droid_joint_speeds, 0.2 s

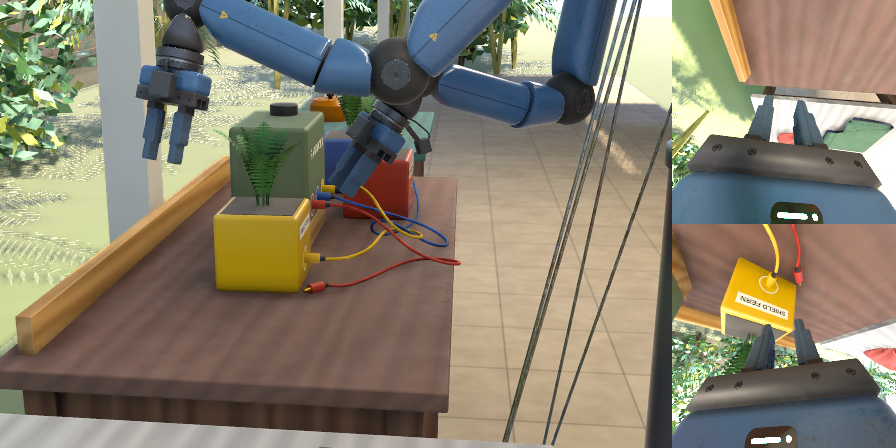R joints -44 4 103 -7 -72 -8, 459 116 1004, 49 31 -81, -74 64 -20, 30. L joints 14 36 78 -15 -104 72, 632 415 1101, 9 28 -96, -99 -2 -10, 30. Torso joints 825. Base. Camera -81 1605 1361, 34 -90 -26, -94 -35 -1

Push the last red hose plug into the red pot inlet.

[0.01, 0.17, -0.61, 0.07, 0.35, -0.10, 0.75, 0.00, 0.02, -0.05, 0.00, 0.02, 0.01, 0.68, 0.000, -0.002, 0.001, 0.00]
